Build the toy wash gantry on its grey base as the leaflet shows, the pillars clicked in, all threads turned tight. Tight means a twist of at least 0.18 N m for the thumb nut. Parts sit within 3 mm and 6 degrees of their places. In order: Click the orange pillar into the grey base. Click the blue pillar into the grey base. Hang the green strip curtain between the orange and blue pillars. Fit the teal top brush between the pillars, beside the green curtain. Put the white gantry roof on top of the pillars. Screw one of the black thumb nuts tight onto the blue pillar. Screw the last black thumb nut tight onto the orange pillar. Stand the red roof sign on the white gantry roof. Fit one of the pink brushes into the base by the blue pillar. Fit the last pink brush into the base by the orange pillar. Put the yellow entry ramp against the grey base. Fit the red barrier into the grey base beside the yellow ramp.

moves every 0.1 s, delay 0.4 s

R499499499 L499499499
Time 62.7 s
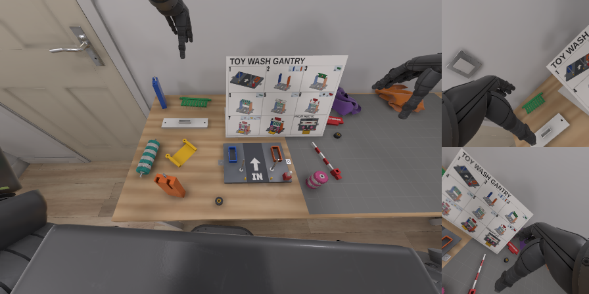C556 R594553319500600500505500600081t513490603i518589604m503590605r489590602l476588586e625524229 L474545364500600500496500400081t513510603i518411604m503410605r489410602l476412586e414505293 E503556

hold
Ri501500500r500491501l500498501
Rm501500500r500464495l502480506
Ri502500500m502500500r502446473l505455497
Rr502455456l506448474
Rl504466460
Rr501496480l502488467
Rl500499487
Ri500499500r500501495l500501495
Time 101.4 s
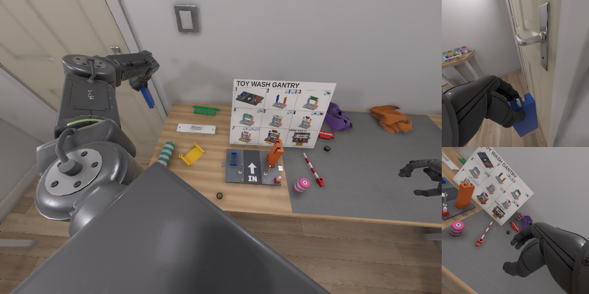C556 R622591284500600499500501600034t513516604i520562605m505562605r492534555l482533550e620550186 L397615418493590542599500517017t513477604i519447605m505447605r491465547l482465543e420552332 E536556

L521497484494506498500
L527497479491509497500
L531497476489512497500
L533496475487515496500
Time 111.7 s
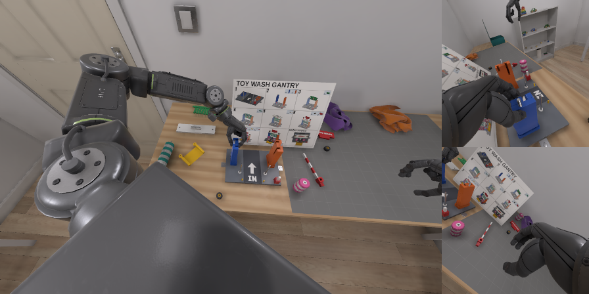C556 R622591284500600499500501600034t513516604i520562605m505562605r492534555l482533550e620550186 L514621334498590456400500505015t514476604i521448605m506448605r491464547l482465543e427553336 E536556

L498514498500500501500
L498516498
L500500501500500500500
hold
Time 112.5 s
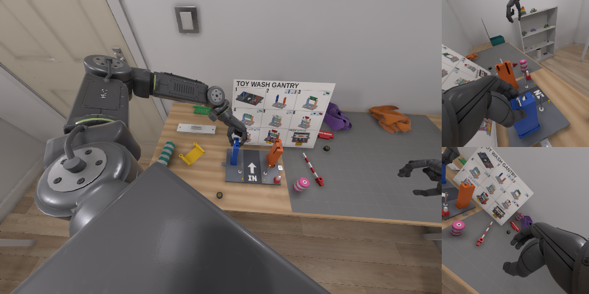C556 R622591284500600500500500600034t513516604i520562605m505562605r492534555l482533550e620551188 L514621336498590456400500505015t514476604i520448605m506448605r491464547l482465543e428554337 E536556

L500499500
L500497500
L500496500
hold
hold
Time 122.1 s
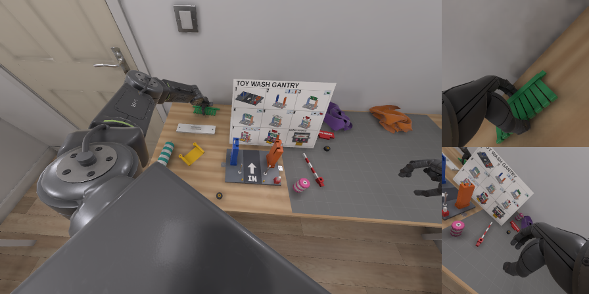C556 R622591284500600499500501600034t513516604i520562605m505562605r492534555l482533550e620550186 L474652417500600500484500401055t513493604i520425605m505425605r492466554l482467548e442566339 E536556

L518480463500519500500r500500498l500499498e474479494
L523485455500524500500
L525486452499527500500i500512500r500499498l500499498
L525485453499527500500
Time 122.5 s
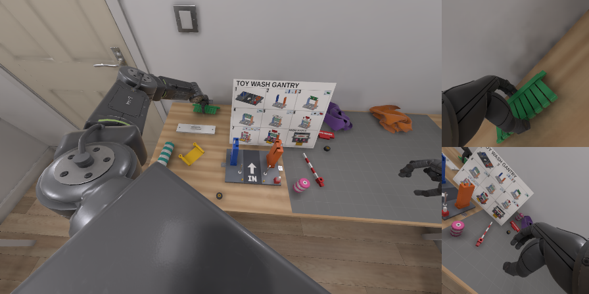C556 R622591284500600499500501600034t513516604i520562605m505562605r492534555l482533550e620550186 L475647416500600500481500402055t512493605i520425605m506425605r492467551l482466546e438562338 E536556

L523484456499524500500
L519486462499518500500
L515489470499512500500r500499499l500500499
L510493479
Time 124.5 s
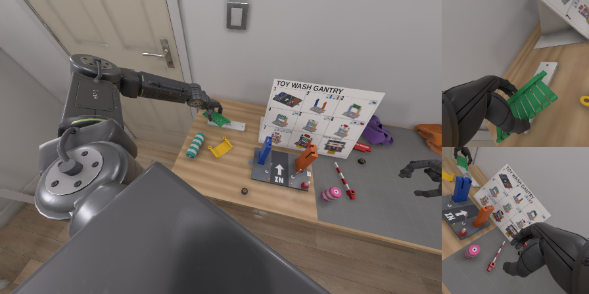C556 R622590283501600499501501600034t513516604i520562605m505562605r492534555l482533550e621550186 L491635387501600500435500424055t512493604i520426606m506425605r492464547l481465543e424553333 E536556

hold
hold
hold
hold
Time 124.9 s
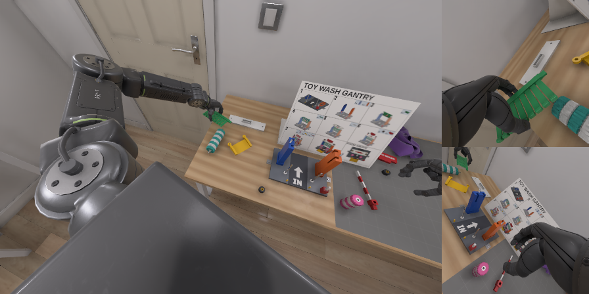C556 R623590284501600499501501600034t513516604i520562605m505562605r492534555l482533550e622550187 L492635388500600500435500424055t512493604i520426606m506425605r492464547l481465543e424553334 E536556

hold
hold
hold
E491500
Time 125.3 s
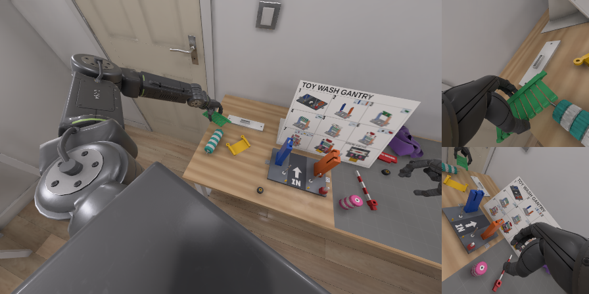C556 R622591284500600499500501600034t513516604i520562605m505562605r492534555l482533550e620550186 L491635387500600500435500424055t512493604i520426606m506425605r492464547l481465543e422553333 E536556

E468500
E439500
E419500
E419500
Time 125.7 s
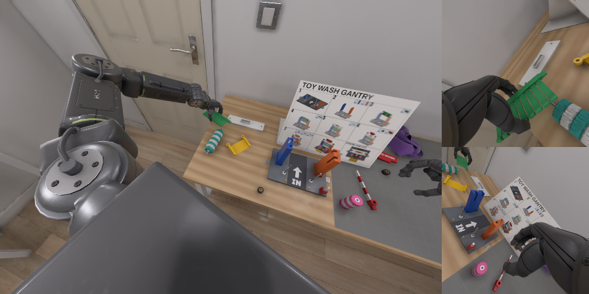C556 R622591284500600499500501600034t513516604i520562605m505562605r492534555l482533550e620550186 L491635387500600500435500424055t512493604i520426606m506425605r492464547l481465543e422553333 E536556

E441500
hold
Lt502478497
hold
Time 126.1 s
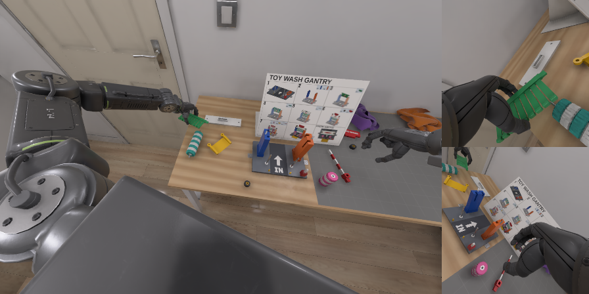C556 R603591316500600499472501596034t513516604i520562605m505562605r492534555l482533550e628550222 L447635378500600500459500409055t512493604i520426606m506425605r492464547l481465543e397553307 E519556

hold
hold
L500499499
hold
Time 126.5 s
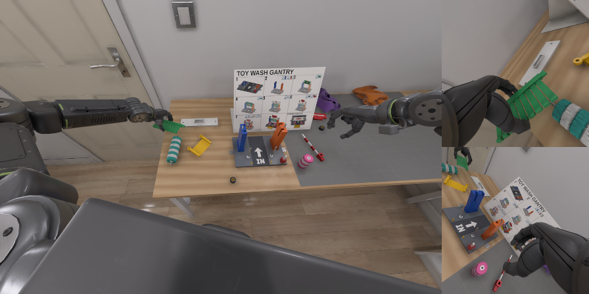C556 R593591327500600499462501592034t513516604i520562605m505562605r492534555l482533550e628550237 L431635372500600500470500405055t512493605i520426606m506425605r492464547l481465543e389553295 E513556

L505499495500501500500
L511498490500503500500
L521498482500507500500
L530497475500511500500
L538497468500517500500
L544497464500522500500
L546498462500526500500
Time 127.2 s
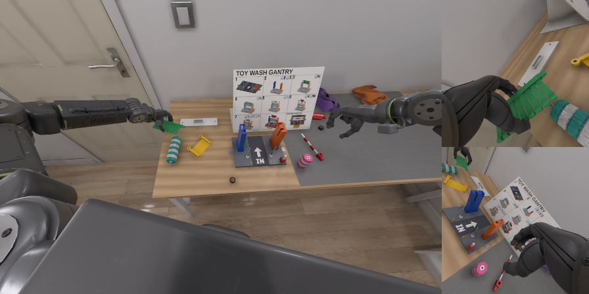C556 R592591327500600499461501592034t513516604i520562605m505562605r492534555l482533550e628550237 L433635370500600500468500405055t513493605i520426606m506425605r492464547l481465543e389553294 E513556

L546498462499529500500
L545499463499530500500
L543499465499531500500
L543501465500531500500e513500515
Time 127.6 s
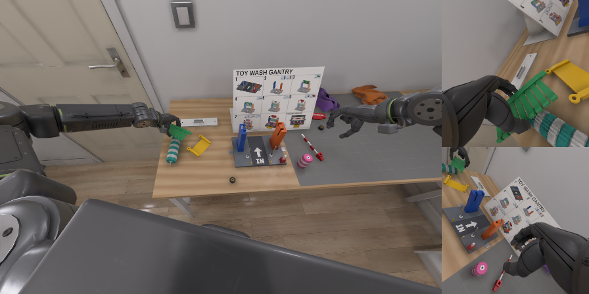C556 R592591327500600499461501592034t513516604i520562605m505562605r492534555l482533550e628550237 L446634360499600500449500414055t513493605i520426606m506425605r492464547l481465543e388553294 E513556

L542502465500532500500e515503516
L543506465500531500500
L544508465499531500500
L545513463499529500500
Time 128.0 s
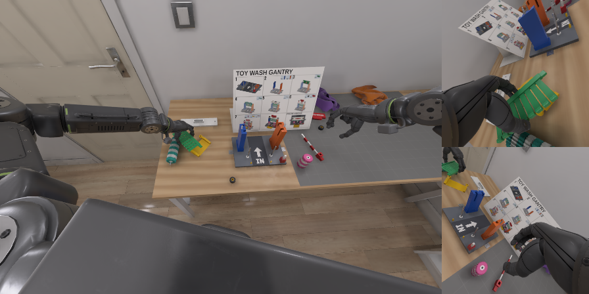C556 R592591327500600499461501592034t513516604i520562605m505562605r492534555l482533550e628550237 L461634348499600500423499437055t513493605i520426606m506425605r492464547l481465543e391552298 E513556

L546516462499528500500
L543520464499524500500
L539522468500519500500
L527523477500512500500
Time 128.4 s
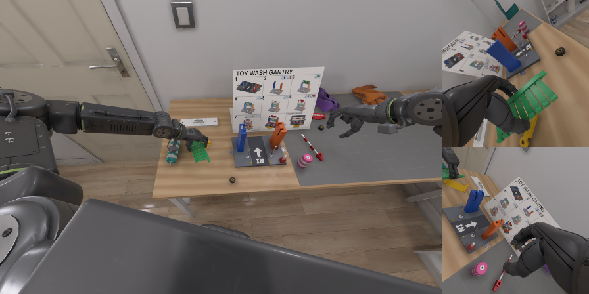C556 R592591327500600500461501592034t513516604i520562605m505562605r492534555l482533550e628550237 L474636338498600501407499465055t513493605i520426606m506425605r492464547l481465543e396553303 E513556

L514522487
L504516494500503499500
L500508498500501499500
hold
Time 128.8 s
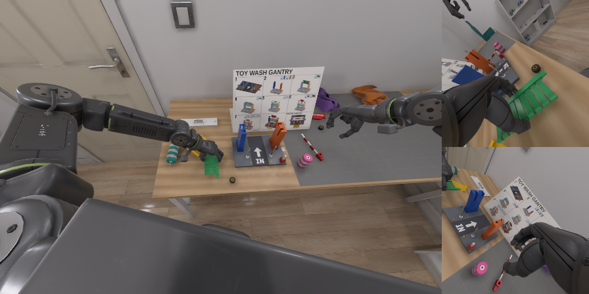C556 R592591327500600499461501592034t513516604i520562605m505562605r492534555l482533550e628550237 L489643326498600500400498494055t513493605i520426606m506425605r492464547l481465543e407557311 E513556

hold
hold
hold
L499500499
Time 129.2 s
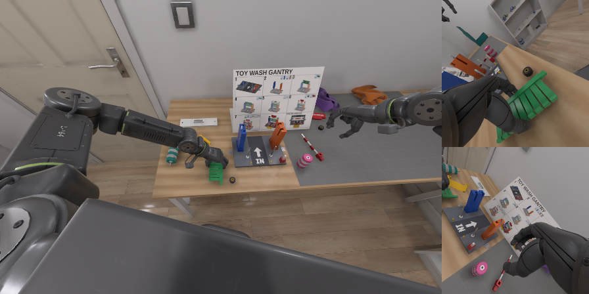C556 R592591327500600500461501592034t513516604i520562605m505562605r492534555l482533550e628550237 L493649323498600500400498500055t513493605i520426606m506425605r492464547l481465543e411561313 E513556

L498500499
hold
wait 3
L500500499
L500502499
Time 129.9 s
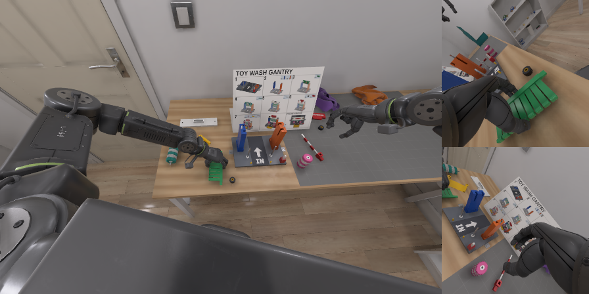C556 R592591327500600500461501592034t513516604i520562605m505562605r492534555l482533550e628550237 L493649323498600500400498500055t513493605i520426606m506426605r492464547l481465543e411561313 E513556

L500504499
L500506499500500499500
L500506499e504502502
L500506499501499499500e502502501
L500504499
hold
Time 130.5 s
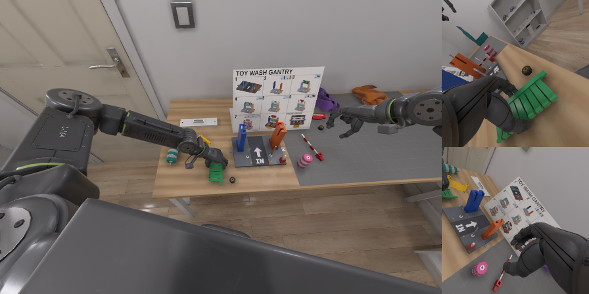C556 R592591327500600500461501592034t513516604i520562605m505562605r492534555l482533550e628550237 L493650323498600500400498500055t513493605i520426606m506425605r492464547l481465543e411562313 E513556

hold
L499500499
hold
hold
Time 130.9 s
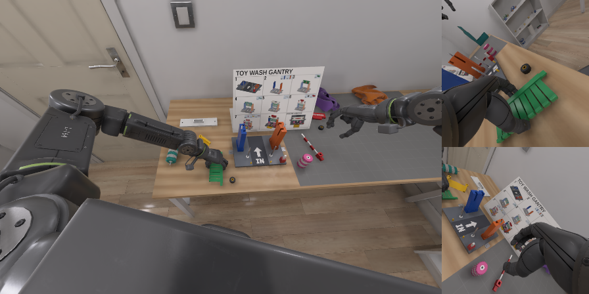C556 R592591327500600500461501592034t513516604i520562605m505562605r492534555l482533550e628550237 L493652323499600501400499499055t513493605i520426606m506426605r492464547l481465543e412562313 E513556

Rt500498500i500502500m500502500 Lt502481498i499510500m499510499
Rt500492500i500508500m500508500 Lt501492500i500504500m499504500
Rt500487500i500513500m500513500 Lt500501500i500499500m500499500
Rt500483500i500516500m500516500 Li500499500
Rt500485500i500514500m500514500 Lt500501500i500498500m501498500
Lt500502500i500498500m500498500
Lt500505500i500496500m500495500
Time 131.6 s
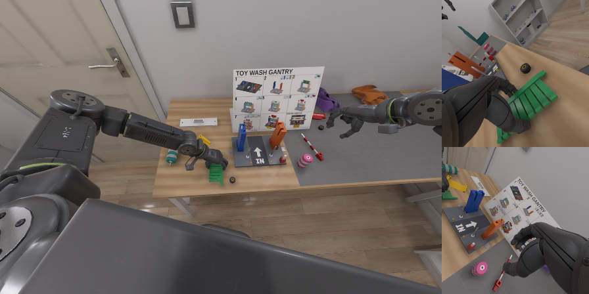C556 R592591327500600500461501592038t512514604i520565605m505565605r492534555l482533550e628550237 L493652323499600501400499499055t513493605i520425605m505425605r492464547l481465543e412563313 E513556

Lt500510500i500492500m500491500r500501501l500500501
Lm500494500r500502505l501501504
Li500497500r500501504l500501503
L500499499t500501500r500501503l501501505
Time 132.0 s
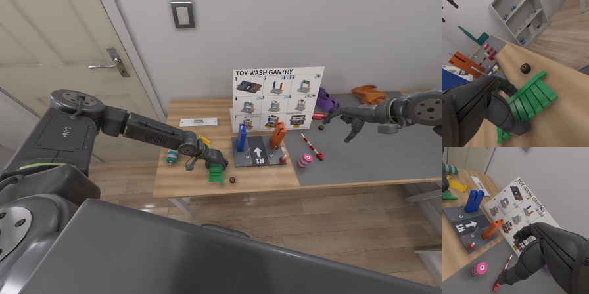C556 R592591327500600500461501592074t512496604i520583606m506582605r492534555l482533550e628550237 L493652323499600501400499499060t513496605i520423605m506423605r492464547l481465543e412563313 E513556

R493502498500499500500 L500492499i499501500r500499503l500501503
R485506498500498500500 L499483499r500500503l500500502
R471513497500495500500 L496468502500498499500l500500501
R459519497500492500500 L491456506500495499500r500500502l500500501
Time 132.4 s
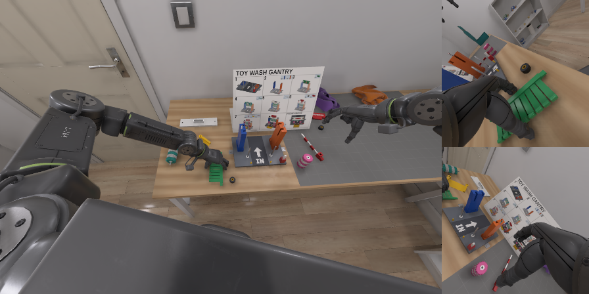C556 R592591327500600500461501592076t512495604i520583606m506583605r492534555l482533550e628550237 L493652323499600501400499499077t513505605i521415605m506416605r492466550l482466545e412563313 E513556

R446524495500487500500 L481449516500490500500
R438529495500483500500 L469448526499484500500r500500501l500500501
R433531494500479500500 L462449533499479500500r500501501
R432531494500476500500e487514538 L459449536499476500500e466476471
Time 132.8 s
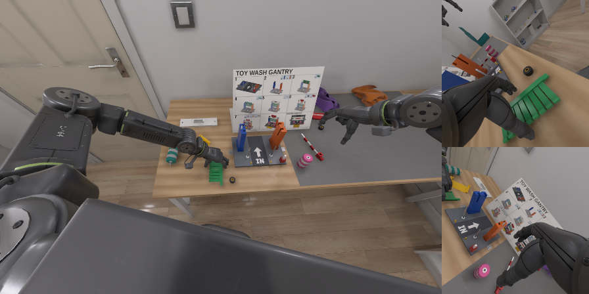C556 R588593327500600499459501591076t512495604i520583606m506583605r492534555l482533550e628551238 L493647323500600501400500498076t513505605i520417606m506416605r492465553l482467548e410560313 E513556

R433531494501474501500e484515540 L459449536500475500500e470479472
R435530494501473501500 L460448535500474500500e474482472
R437530494500473501500 L461447534500474500500e477486473
R437529494500472500500 L462446534499475500500e482488477
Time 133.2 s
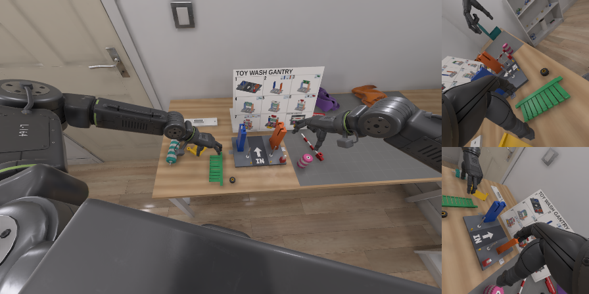C556 R566604325501600499441501580076t512495604i520583606m506583605r492534555l482533550e625556250 L482627333500600501402500478076t513505605i520416605m506416605r492466555l482467549e396549303 E513556

R436529495500473500500 L463448533500478500500e487490482
R435529495500473501500 L466452530500482500500e491490486
R434528495501474501500 L472461524500488500500
R433528494501474501500 L480470517500493501500
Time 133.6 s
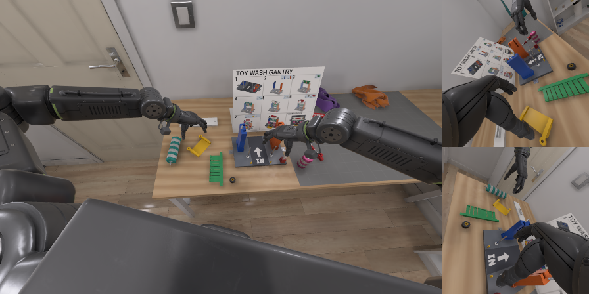C556 R546613324501600500421501561076t512495604i520583606m506583605r492534555l482533550e620560261 L470612343500600500412500453076t513505605i520416605m506416605r492466555l482467549e390545296 E513556

R432527493501476500500 L488482510500496501500
R432528494500479500500 L495491504
R440531494500483501500
R452535495501487501500e453522517
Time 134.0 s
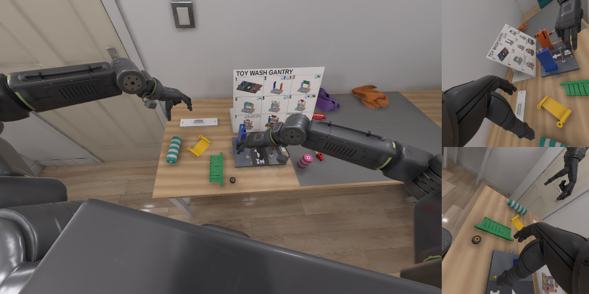C556 R524623322501600499405501532076t512495604i520583606m506583605r492534555l482533550e607567276 L459595354501600500424501435076t513505605i520416605m506416605r492466555l482467549e386541290 E513556

R470534496501492501500
R486530498
R497521498
R501510499
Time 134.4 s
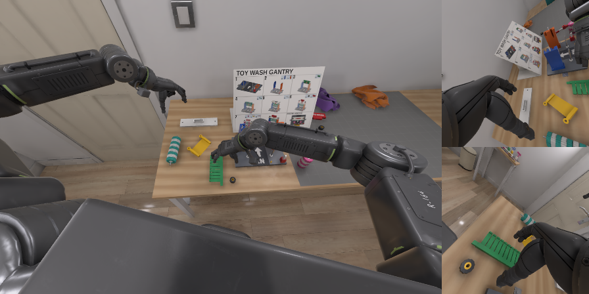C556 R501633320501600499400501506076t512495604i520583606m506583605r492534555l482533550e589575287 L455591357500600500427500432076t513505605i520416605m506416605r492466555l482467549e386540289 E513556

hold
hold
hold
hold
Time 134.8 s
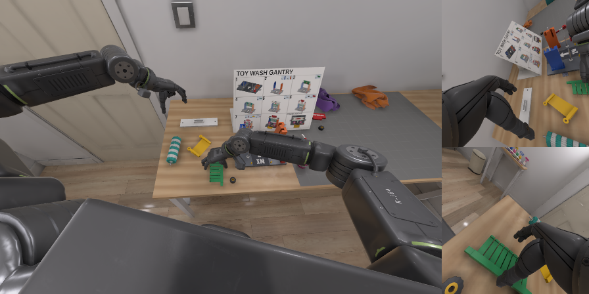C556 R494644319500600500400500499076t512495604i520583606m506583605r492534555l482533550e580582289 L456591357500600500427500432076t513505605i520416605m506416605r492466555l482467549e386540289 E513556

hold
L502499498
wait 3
R501503499 L501499499
R501507499
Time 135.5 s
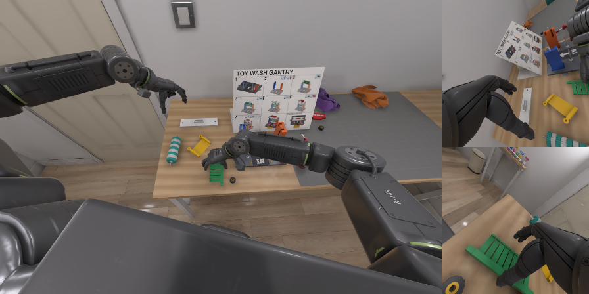C556 R494645319500600500400500499076t512495604i520583606m506583605r492534555l482533550e580582289 L456591357500600500427500432076t513505605i520416605m506416605r492466555l482467549e386540289 E513556

R502513499
R502517499
R502517498
R501513498
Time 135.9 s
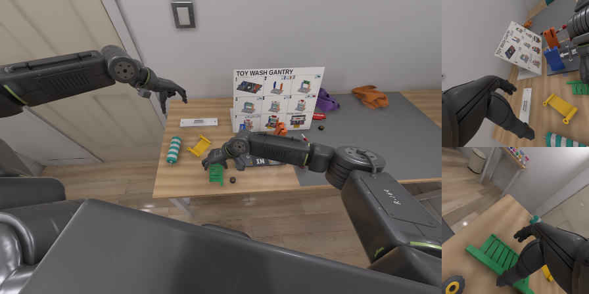C556 R494646319500600500400500499076t512495604i520583606m506583605r492534555l482533550e580582289 L456591356500600500427500432076t513505605i520416605m506416605r492466555l482467549e386540289 E513556

R501507499
hold
hold
hold
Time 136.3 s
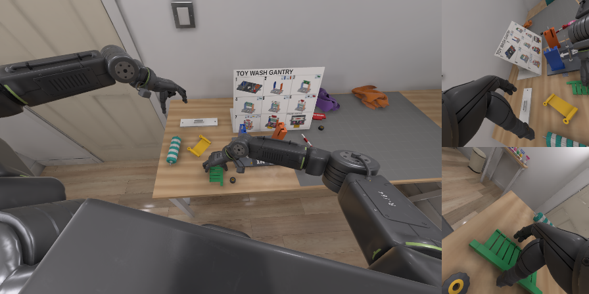C556 R494651319500600500400500499076t512495604i520583606m506583605r492534555l482533550e579585287 L456591357500600500427500432076t513505605i520416605m506416605r492466555l482467549e386540289 E513556

Rt500505500i500496500m500495500
hold
Rt500505500i500496500m500495500
Rt500505500i500496500m500495500
Rt500505500i500496500m500495500
Rt500505500i500496500m500495500
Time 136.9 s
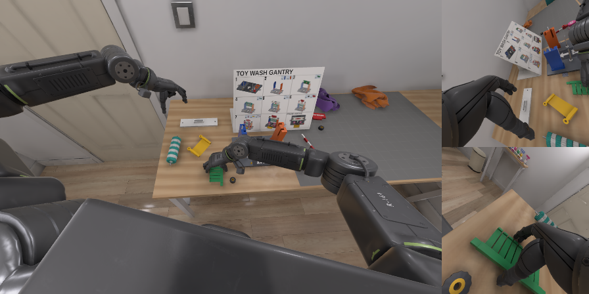C556 R494652319500600500400500499071t513497605i520581606m506581605r492534555l482533550e579586287 L456591357500600500427500432076t513505605i520416605m506416605r492466555l482467549e386540289 E513556

Rt500505500i500496500m500495500
Rt500505500i500496500m500495500
Rt500499500i500501500m499500500
Rt500508500i500498500m500497500r500500499
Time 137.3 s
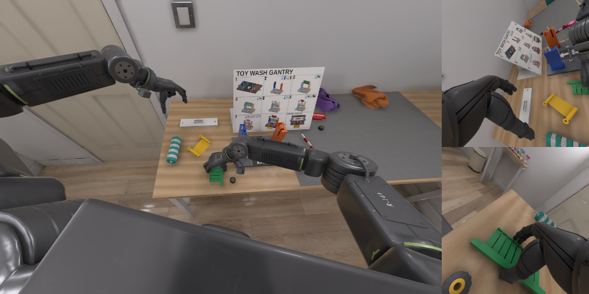C556 R494652319500600500400500499060t513503605i520576606m505576605r492534555l482533550e579586287 L456591357500600500427500432076t513505605i520416605m506416605r492466555l482467549e386540289 E513556

Rt501517499i499494500m500493499r500500497l501500498
Rt501524498i499490500m500489499
R500495499500499499500t501522498i499490500
R500487498t501522497i500488499m500487498r500500498l500500498
R500472498502498498500r500500498
R500456498504496497500r500500498l500500498e507473511
R500442498507493494500i499489500r500500498l501501498e506461516
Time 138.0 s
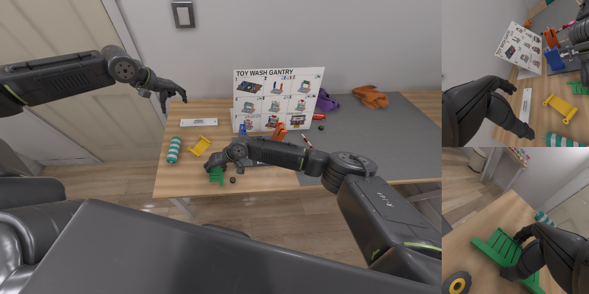C556 R494652319500600500400500499055t513506605i520574606m505574605r492534553l482533548e579586287 L456591357500600500427500432076t513505605i520416605m506416605r492466555l482467549e386540289 E513556

R499432498510490491500
R498427497513487488500r500500498l500501498
R498425496515485486500
R500427496516484484500
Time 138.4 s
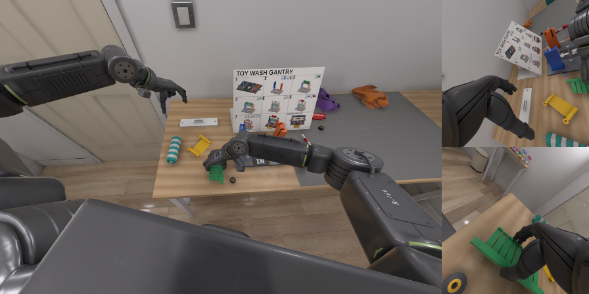C556 R494642319503600503400503496055t513506604i520573605m506574605r492534551l482533546e581578290 L456591357500600500427500432076t513505605i520416605m506416605r492466555l482467549e386540289 E513556

R502430497517483483500r500501499l500501499e485442513
R506433500518482482500e488443508
R512437504519481482500e491437502
R519443510519480482500e496433495
